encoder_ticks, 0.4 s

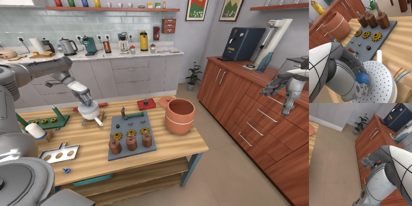R joints 66 77 -29 109 -103 94 -136, 567 -289 373, 0 0 -100, 100 0 0, 104, tips 9 -10 133, 25 112 135, 7 113 135, -11 113 131. L joints 72 86 -85 56 145 -89 -106, 533 643 164, 1 0 -100, -8 100 0, 22, tips 16 -32 134, 26 -69 135, 8 -71 135, -12 -46 60. Torso joints 679. Base. Head 18 38. Camera 137 29 610, 75 24 -62, 31 -95 0
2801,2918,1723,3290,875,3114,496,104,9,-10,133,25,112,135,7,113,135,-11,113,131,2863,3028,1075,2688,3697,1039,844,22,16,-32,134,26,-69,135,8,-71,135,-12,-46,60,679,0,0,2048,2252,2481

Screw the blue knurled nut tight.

2801,2919,1723,3292,876,3115,497,104,9,-10,133,25,112,135,7,113,135,-11,113,131,2896,2879,1071,2522,3531,771,449,7,22,-74,113,22,-48,127,5,-48,123,-12,-46,60,678,0,0,2048,2252,2481
